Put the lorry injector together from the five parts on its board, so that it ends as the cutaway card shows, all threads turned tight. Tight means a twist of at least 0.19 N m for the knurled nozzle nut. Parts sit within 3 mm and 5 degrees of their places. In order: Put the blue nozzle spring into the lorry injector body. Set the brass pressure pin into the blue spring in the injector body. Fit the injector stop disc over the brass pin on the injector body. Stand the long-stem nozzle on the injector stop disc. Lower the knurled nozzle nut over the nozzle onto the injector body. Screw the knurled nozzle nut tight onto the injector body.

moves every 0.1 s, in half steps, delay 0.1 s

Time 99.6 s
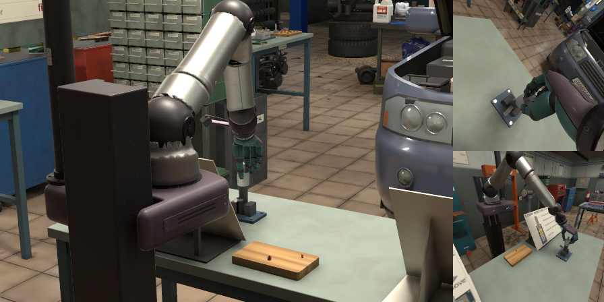C516 R509661763500600500521500598025t513527624i522565625m504568625r487561621l472562609e495544676

R508498497499548499500t508528490i498484495m500490497
R510498495500548497500
R513498495500548497500t512528490
R511498494500548497500e406524519
R512498492499550499500e417528516
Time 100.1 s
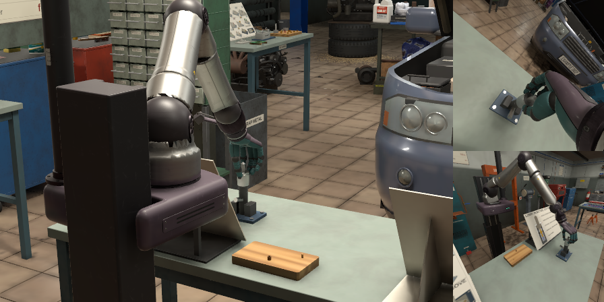C516 R509661763500600500556500583025t510527624i522565625m504569625r487561621l472562609e471545682

R512498492499542499500t513529490
hold
Rt515529489m500489496
Rt508527490i498485495
hold
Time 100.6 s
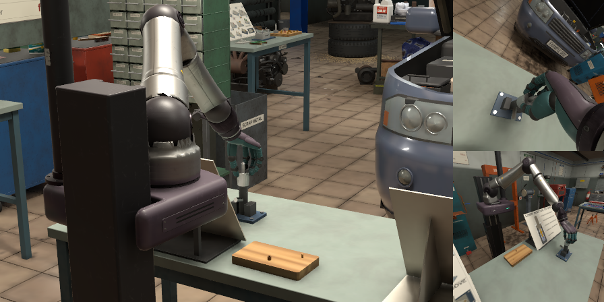C516 R509661763500600500569500573023t516528624i522563625m504569625r487561621l472562609e464548683

hold
R512498490499502499500t503514496i498492498m500494498
R511498491499498499500t500501500i499500500m500499500
R510498493500494500500t500498500i500502500m500502500r500502500l500502500
R507500493500492500500t500496500i500504500m500504500r500505500l500505500
R503500494500492500500t499491500i500511500m500510500r500514500l501512500
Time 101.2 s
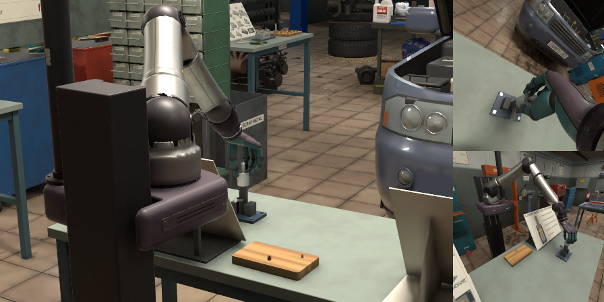C516 R510661763500600500566500575030t518524624i523567626m504571626r487563621l472564609e466547683

R497500497499490499500t498492500i499511499m500506500r500511500l500512500
Rt498494500m500502500r500509500l500510500
R499498499t499499500i499502500r500504500
Ri499499500
Rl500501500
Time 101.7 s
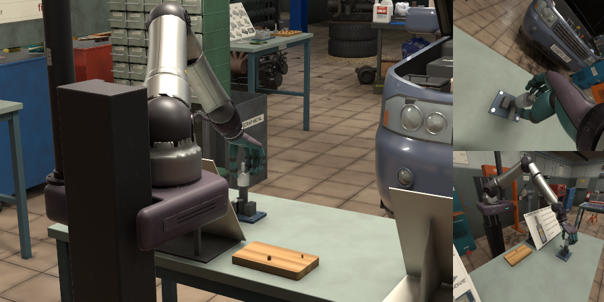C516 R509661763500600499563500578044t515517624i522577625m504576626r487576621l473578609e467547683

hold
R500496497t500495500i500506500m500506500r500506500l500507500
R500484497t500487500i500513500m500514500r500514500l500513499
R500468497
R500440497503498500500
R500416494504496498500
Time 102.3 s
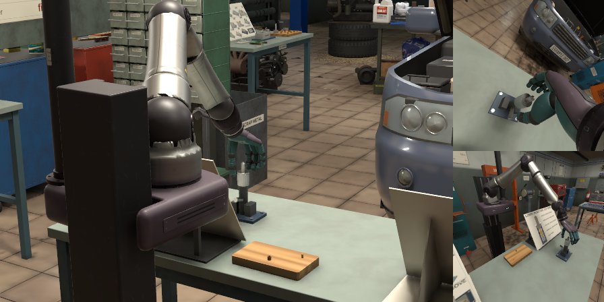C516 R509656763500600500562500578068t515505624i521588625m504589626r487589621l472591608e467543681

R498408485511486494500l500501500
R493412472518476489500
R488426457525470488500
R485436443526468486500
R483446433526468486500
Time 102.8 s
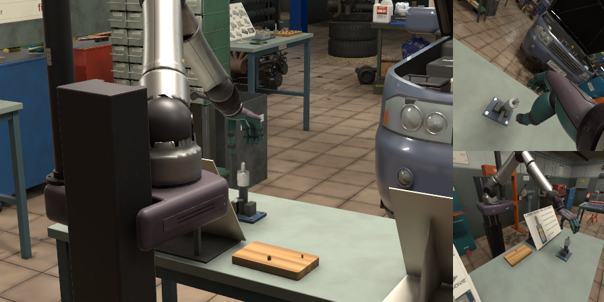C516 R507637756508598517545481587070t515504624i521589625m504590626r487590621l472592608e463529670

R483452430525468488500
R486462438519476491500
R491472454511484494500
R493484475506492497500
hold
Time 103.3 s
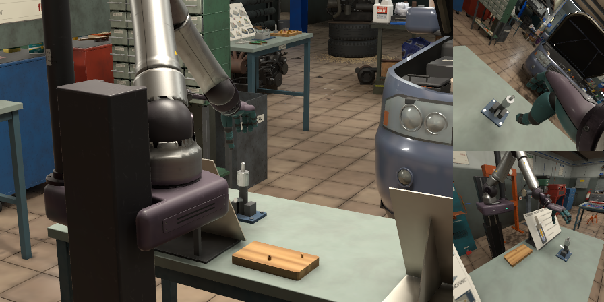C516 R505630746510595529530469590070t515504624i521589625m504590626r487590621l472592608e458522662

R500498494
hold
hold
hold
hold
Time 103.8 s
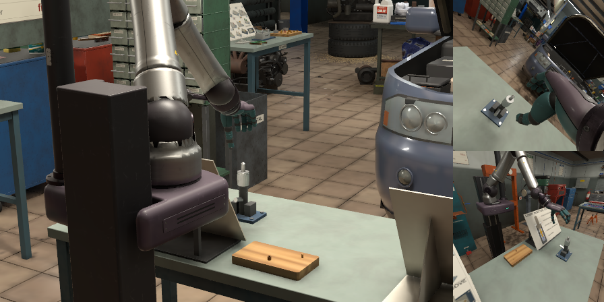C516 R505630746510595529530469590070t515504624i521589625m504590626r487590621l472592608e458522662

hold
hold
hold
hold
hold
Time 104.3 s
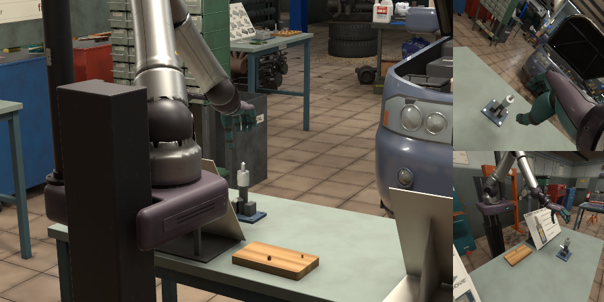C516 R505630746510595529530469590070t515504624i521589625m504590626r487590621l472592608e459522662

done
